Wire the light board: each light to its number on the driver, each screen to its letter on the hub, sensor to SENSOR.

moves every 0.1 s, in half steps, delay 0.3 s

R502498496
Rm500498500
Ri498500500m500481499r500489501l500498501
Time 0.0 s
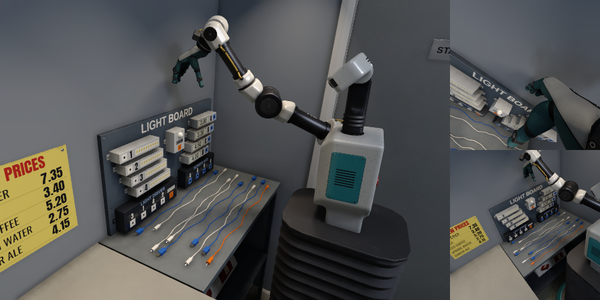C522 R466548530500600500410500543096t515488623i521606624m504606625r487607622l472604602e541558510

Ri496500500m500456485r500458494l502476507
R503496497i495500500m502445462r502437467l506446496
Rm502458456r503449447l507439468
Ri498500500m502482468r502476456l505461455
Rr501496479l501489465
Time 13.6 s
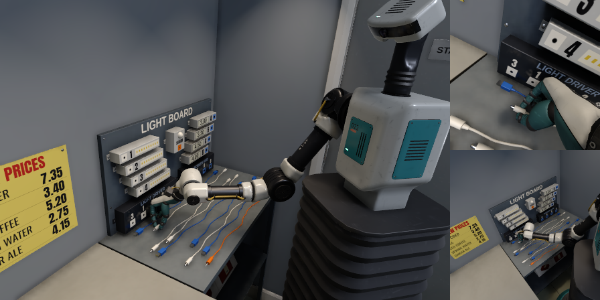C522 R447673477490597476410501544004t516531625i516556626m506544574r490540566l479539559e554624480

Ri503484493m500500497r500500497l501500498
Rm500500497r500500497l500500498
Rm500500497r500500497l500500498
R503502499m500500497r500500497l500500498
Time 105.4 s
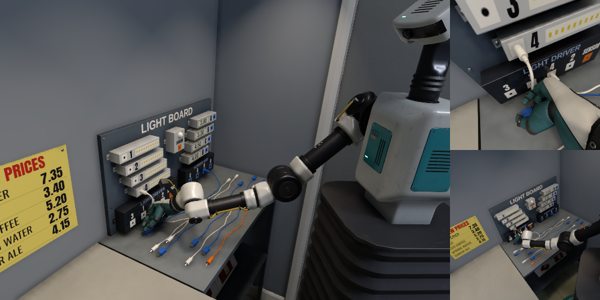C522 R439668468444571458457518589013t515527624i515566625m506543575r490540566l479539560e555612461

R516492518513490499500
R514492517513488499500
R516492518514488498500
R517492516514488498500
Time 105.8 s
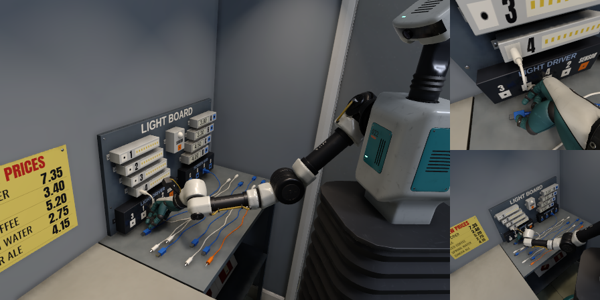C522 R441667472447575460451511586013t515527624i515566625m506543575r490540566l479539560e558615462

R515492515512490499500
R512494512509492500500
R507492508
R505496502503498499500
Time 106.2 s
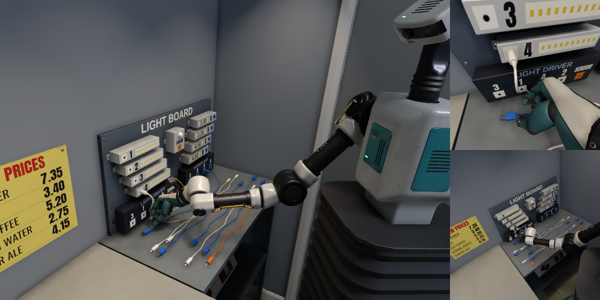C522 R444667476452580463444504583013t515527624i515566625m506543575r490540566l479539560e561618464

hold
hold
hold
R494498489503486497500
R487500481508472493500
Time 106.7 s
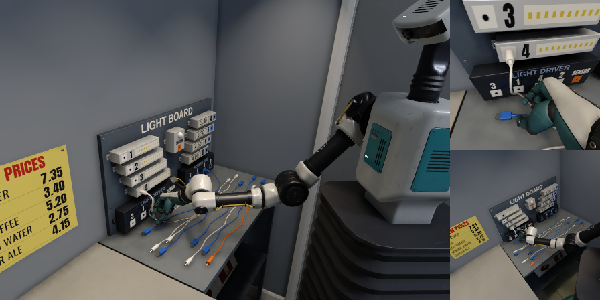C522 R445666477453581465442502581013t515527624i515566625m506543575r490540566l479539560e562619466

R480500476510464492500
R478504475510464492500
R480514476510466492500
R484522477510470493500
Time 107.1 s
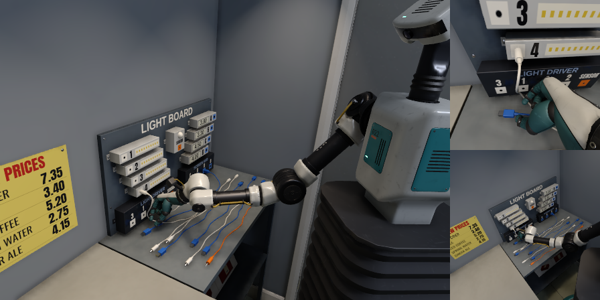C522 R444667475460583462433502574013t515527624i515566625m506543575r490540566l479539560e560617466

R491526485507480494500
R499522493i500501500
hold
R503502497500500500500
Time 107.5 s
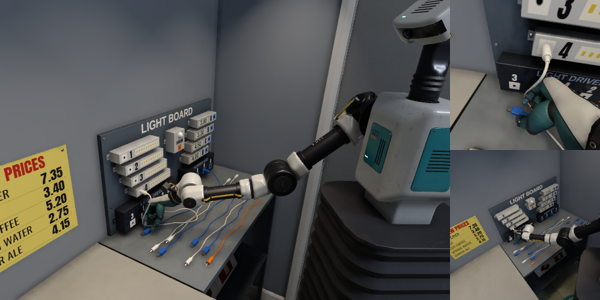C522 R440671471473588460419501558013t515527624i515566625m506543575r490540566l479539560e552610466

Ri499503500
R503502497
hold
hold
Rt500504501i500498501
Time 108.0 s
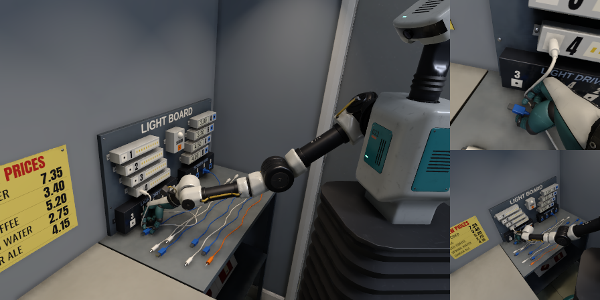C522 R440673471474588460417501556013t515527624i515566625m506543575r490540566l479539560e549607466

hold
Rt499505500i500496500
Rt499507500i500494500
Rt499507499i500494500
Rt499507499i501495500
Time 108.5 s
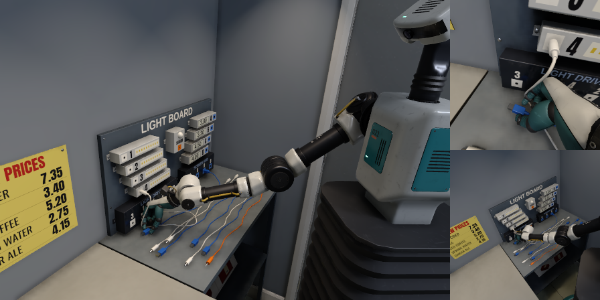C522 R440673471474588460417501556010t516529625i515565626m506543574r490540566l479539560e549606466

Rt499508498i501493498r500500499
Rt501520493i503482493m500500497r500500497l500500498
Rt502531487i505472487
Rt503534485i506470485m500500497r500500497l501500497
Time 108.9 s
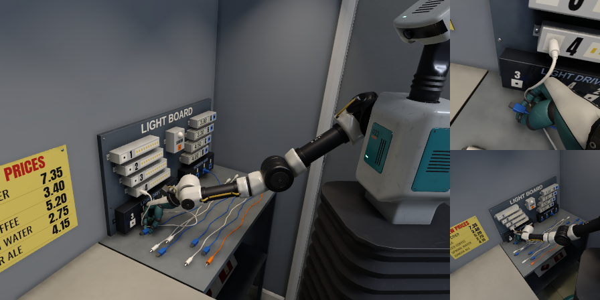C522 R440673471474588460417501556004t516532625i516560626m506543574r490540566l479539560e549606466

Rm500500497r500500497
Rm500500497r500500497l501501497
Ri506470485m500500497r500500497
hold
R505498498m500500497r500500497l500500498
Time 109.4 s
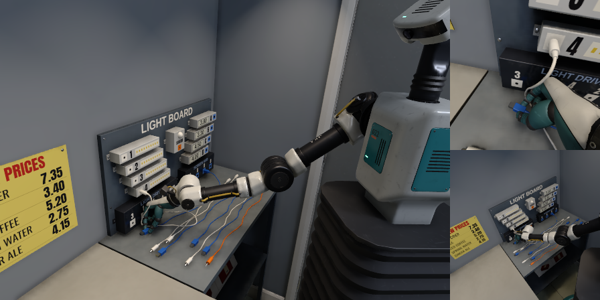C522 R440673471474588460417501556002t516534625i516559625m506544571r490540563l479539557e549606466

R505492498
R505480498
R503464497t502530487i505472487m500500497r500501498l500501498
R502462496t501522492i504480492
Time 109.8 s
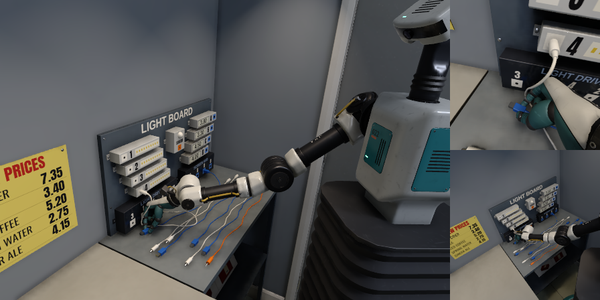C522 R440673471474588460417501556002t516534625i516559626m506544568r490540560l479540554e549607466

R503476497t500516495i502485495m500500497l500501498
Rm500501498r499501499l500501499
Ri500484494
Rt503517495r499502499
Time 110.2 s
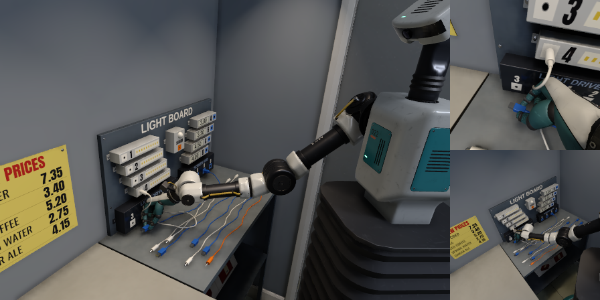C522 R440668471475588460418502557002t515534625i517559626m506544564r490541557l479541552e551609466

R505496498500498500500
R526494492499492502500
R551492484497484501500
R581492475495476502500
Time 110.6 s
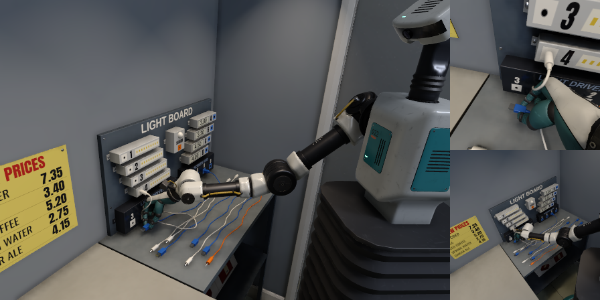C522 R440668470475588460417502556003t513534625i516560626m506545563r490542556l478542551e551610466

R597486469495472502500t503519494i503482494
R609488468495468502500t504522492i504479492
R609486468492466503500t504525490i505476490
R606488473490468502500t504527489i504473488
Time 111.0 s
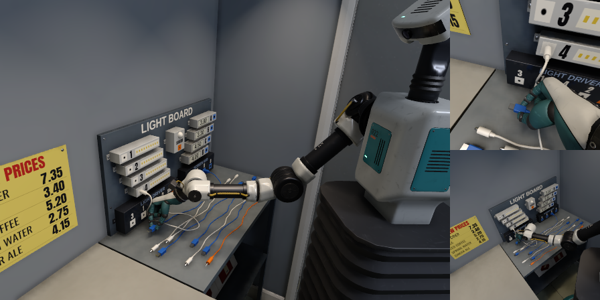C522 R448667468478587457413502549003t514534625i516560626m506545563r490543556l478542551e561618467

R608490480488470501500t505530487i506470486
R612490491487474501500t505532485i506468484
R613492502486480502500i506468484
R610490519487492501500
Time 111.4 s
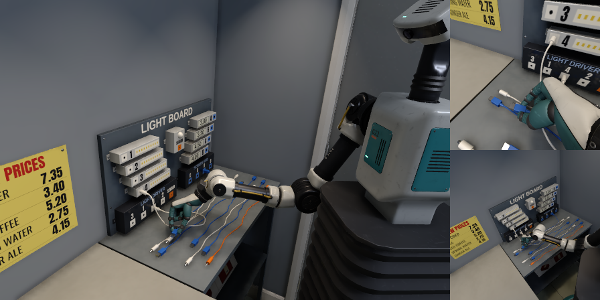C522 R469665461486585449404502529002t514535625i515560626m506545562r490543556l478542551e580628471

R606490537490506502500
R599488553494524499500
R591486565498536499500
R575480577501546498500
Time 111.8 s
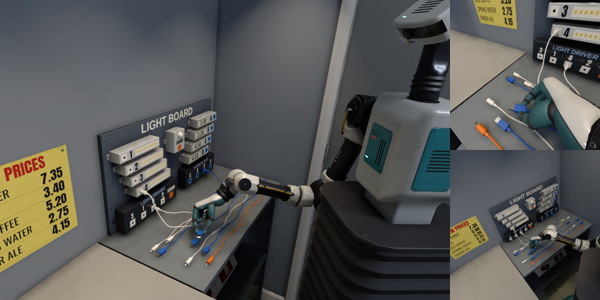C522 R491663461492580441401502517002t513536624i516560626m506545562r490543556l478542551e599633481

R563476585505550498500
R549474592508556497500
R535470597509558495500
R512464604510560493500
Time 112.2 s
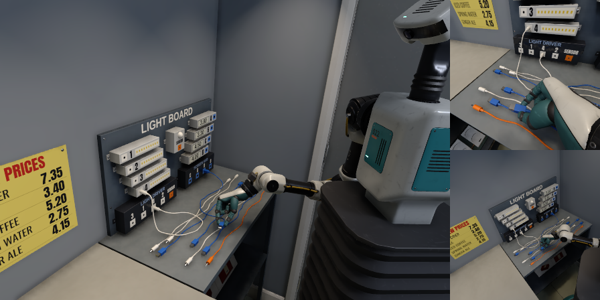C522 R509661473479579443407502537002t513536624i515560626m506545562r490543556l478542551e622630493

R495460609511560490500
R483464615511560490500
R482470619509562489500
R484478622511562490500
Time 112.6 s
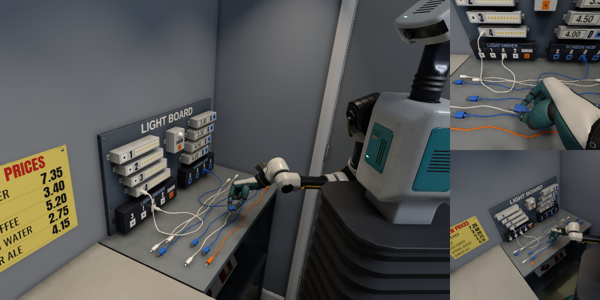C522 R517655493463582458428503569002t513536624i515560626m506545562r490543556l478542551e633624503

R490480625511562490500
R493480628510562492500
R495478629510562493500
R495478629510562493500
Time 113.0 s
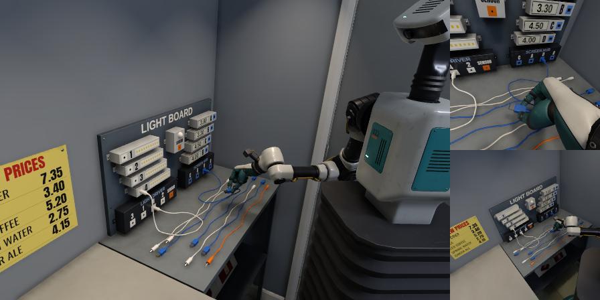C522 R514650516456587479460502592002t513536624i515560626m506545562r490543556l478542551e625618516

R490476629509560495500t507531486
R478472628507556499500
R461470625504550502500
R442468619499546506500
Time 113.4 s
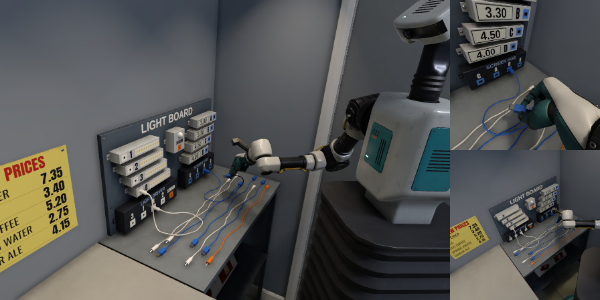C522 R514646542456590502500498600002t513536624i515560626m506545562r490543556l478542551e615612525

R428470610496538509500
R426474587496530509500
R433480566497520507500
R448488538498510504500
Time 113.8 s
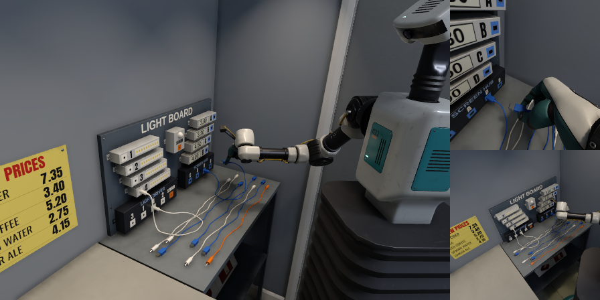C522 R508641567459589518533496594002t514536625i515560626m506545562r490543556l478542551e599610526

R468494518
R485496504
R496494500t505525490i505474489
R501496498t504516494i503482493r500501499
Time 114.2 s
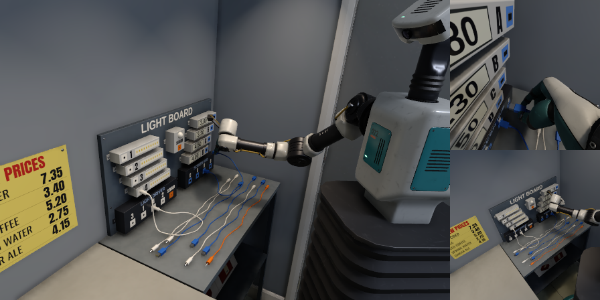C522 R495638582458588522547501588002t514536625i515560626m506545562r490543556l478542551e579608521

Rt504515495i503483494
hold
hold
hold
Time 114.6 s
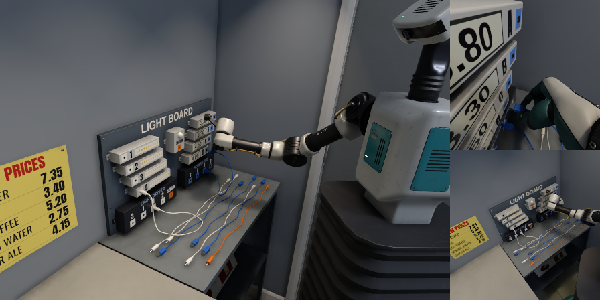C522 R493638583458588522547500588002t514535625i515560626m506545562r490543556l478542551e576607519

hold
hold
Rt501517495
R501496498
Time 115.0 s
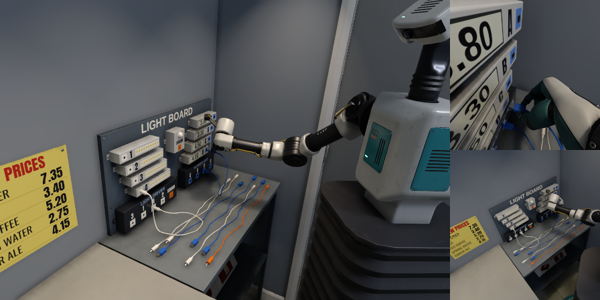C522 R493638583458588522547500588003t515534625i516560626m506545562r490544555l478542551e576607519

R498494499503496497500
R495494502504492495500
R494494504
R492496503501496498500
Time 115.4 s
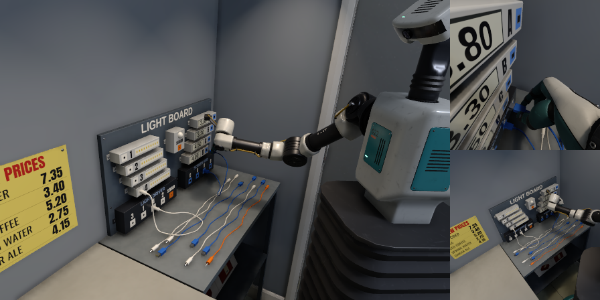C522 R493638583458588522547500588003t515534625i516560626m506545562r490544555l478542551e576607519

R493496501
R493496501
R493494501
R494494499
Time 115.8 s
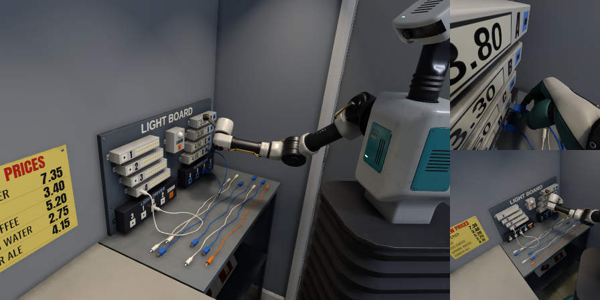C522 R491638584459589522544498590003t515534625i516560626m506545562r490544555l478542551e574607518

Rt502519493i503481493r500500501
Rt503522492i504478491
Rt504525490i505475489
Rt505527489i505472487
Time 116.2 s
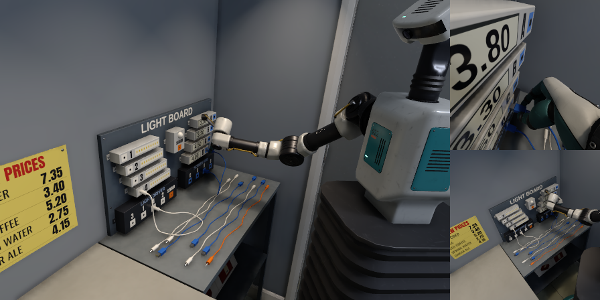C522 R490638585459589522543498590003t514534625i516560626m506545562r490544555l478542551e572606517

Rt505530486i505468484
Rt505532485i506467483
Rt506533485i507466483
R495496498t506537481i508461478
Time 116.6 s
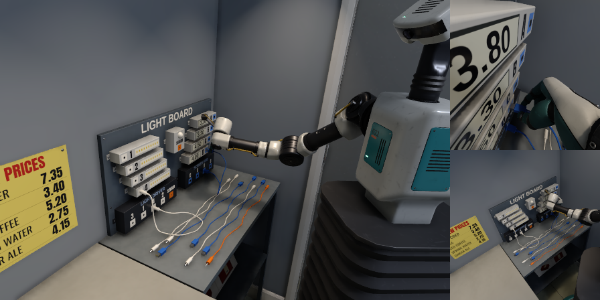C522 R490638585459589522543498590002t513535625i515560626m506545562r490543556l478542551e572606517

R490498498t507538480i508461477
R486498498
R483498499
R480496500
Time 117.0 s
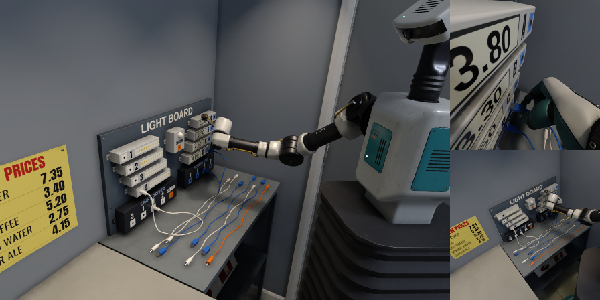C522 R490638585459589522544498590002t513536625i516560626m506545562r490543556l478542551e571606517

R480496500
R478498499
R478498499
R478498499t510535482
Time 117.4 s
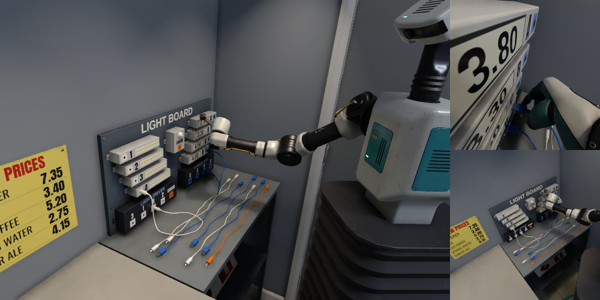C522 R488638585460589522544498590001t512537624i515561626m506545563r490543556l478542551e569605516

Rt510536481
hold
hold
hold
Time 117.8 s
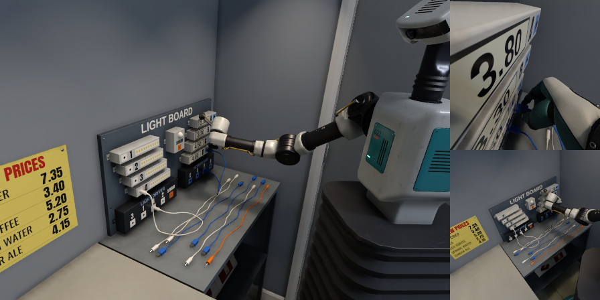C522 R488637585460589522544497590000t510538623i515562626m506545563r490543556l478542551e566604515

R486500496t507524490i505471488
R489500495t502506498i501493498
Rt500498500i500501500
R494500495500498504500t500496500i499503499
R510502493502498510500t502491501i500504499m500500501r500499501l500500501
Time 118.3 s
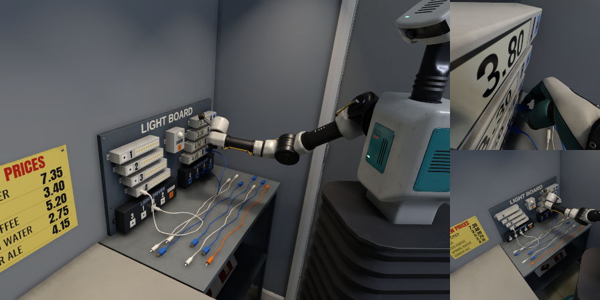C522 R487637585460589522544497590000t509539623i515562626m506545563r490543556l478542551e566604515

R528502491506500516500t505491501i500502499m500499505r500498503l500498504
R540502489506500520500t505494501i500500499m500499504r500496504l500499503
R542502490506500520500t504497501i500497500m500499507r500498506l501498505
R529500493i500497500m500500505r500500504l500500503
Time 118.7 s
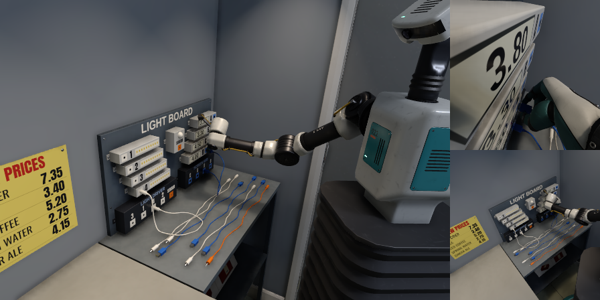C522 R486638585457588522544498590006t508535623i515567626m506545563r490543556l478542551e569605516

R511500496502500505500t502500500r500500503l500500503
R499496497m500501503r500500502l500500502
Rm500500502r500500502
Rm500500502r500500502
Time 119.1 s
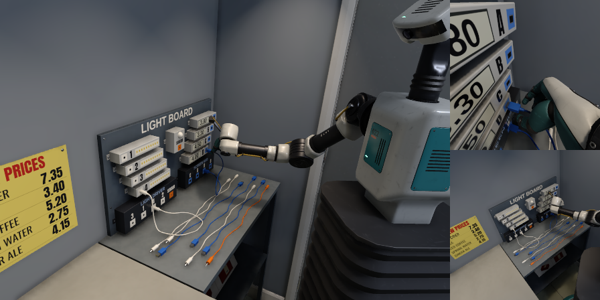C522 R493639584448581526544500590011t514528624i515566626m507543570r490540562l478540556e583609521

Rm500500502r500500502l501500501
Rt500504501i501494500l501499501
R501496498500498500500l501499501
R499494497t500504500i501493500
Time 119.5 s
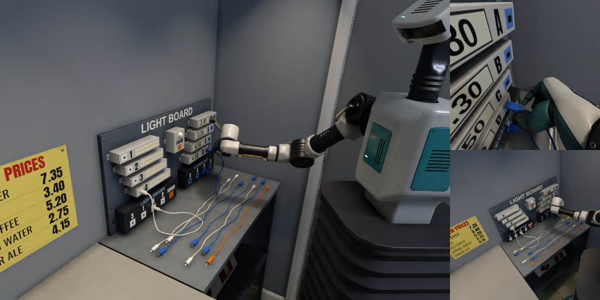C522 R492639583447581526544500590011t515529624i515566626m507544573r490540565l478540558e583609521

Rt500506500i500494500
Rt500506500i500494500
Rt500505500i500498500
R501496498t501506498i502492498
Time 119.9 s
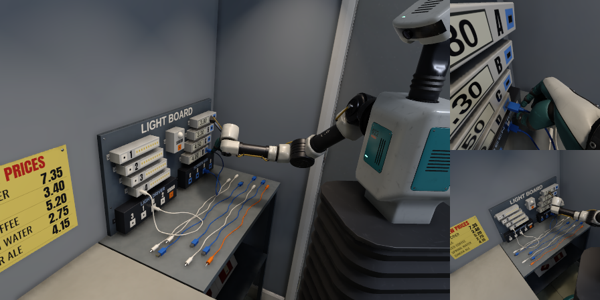C522 R492639584447581525543500590004t515533625i516559626m507544574r490540566l479539559e583609521

Rt501507497i502490496m500500498r500500498l500500499
Rt501510497i502487496m500500497r500500497l500500498
R496496498t501511497i502488496m500500497l500500497
R494496499t501512496i502487496m500500497r500500497
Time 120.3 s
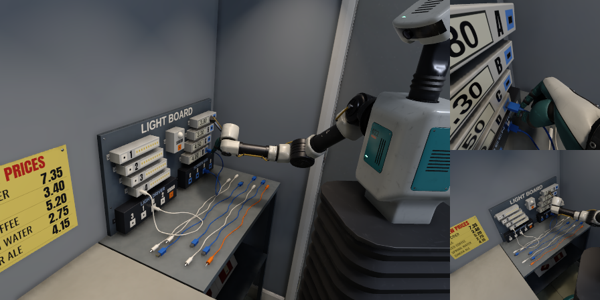C522 R492639584447581525543500590000t515537625i516556626m507544574r490540566l479539559e583609521

R492496499t501513496i502486495m500500497r500500497l500501498
Rt502513495i503485494m500500497r500501498
R489496500t502514495i503484494r500501498l500501498
R486498498t502516494i503483493r500501499
